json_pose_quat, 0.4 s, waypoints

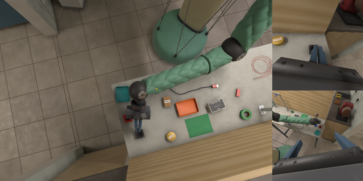R 711 -241 497, 28 74 -61, 95 -13 27, 110. L 924 227 79, 64 53 -56, 64 -77 0, 5. Camera 875 175 974, -10 -9 -99, -65 76 0
{"right": {"position": [0.711, -0.241, 0.497], "rotation": [0.185, -0.638, -0.632, -0.400], "gripper": 0.110}, "left": {"position": [0.924, 0.227, 0.079], "rotation": [0.159, -0.832, -0.298, -0.440], "gripper": 0.005}}

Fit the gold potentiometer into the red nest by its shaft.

{"right": {"position": [0.711, -0.240, 0.497], "rotation": [0.184, -0.638, -0.632, -0.400]}, "left": {"position": [0.909, 0.200, 0.080], "rotation": [0.055, -0.878, -0.102, -0.465], "gripper": 0.000}}
